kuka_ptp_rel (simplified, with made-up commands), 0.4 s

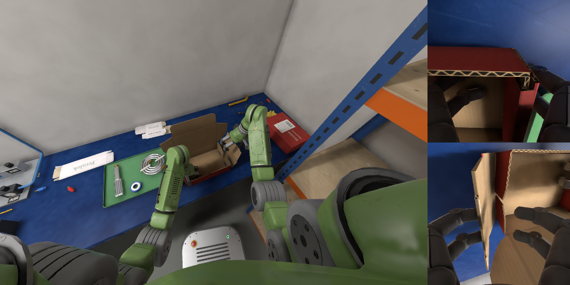R joints 8 -7 58 64 145 145 19, 520 -169 113, 8 34 -94, -27 91 31, 39, tips 18 -28 130, 18 28 131, -18 28 131, -18 -28 130. L joints -19 -9 27 91 127 139 69, 423 76 0, 1 -2 -100, -23 97 -2, 37, tips 18 26 130, 18 -27 131, -18 -27 130, -18 26 131. Torso joints 694. Base. Head -10 54. Camera 104 -13 752, 58 -10 -81, -17 -99 0

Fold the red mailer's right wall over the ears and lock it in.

R: PTP_REL {A1 -13.44, A2 -5.74, A3 -0.76, A4 10.44, A5 -7.24, A6 -6.73, A7 14.26}
R: GRIP(38.9)
R: SET_thumb({thumb_x 0.0, thumb_y 0.0, thumb_z 1.1})
L: PTP_REL {A1 0.02, A2 0.04, A3 -0.02, A4 -0.05, A5 0.02, A6 -0.02, A7 0.00}
L: GRIP(36.1)
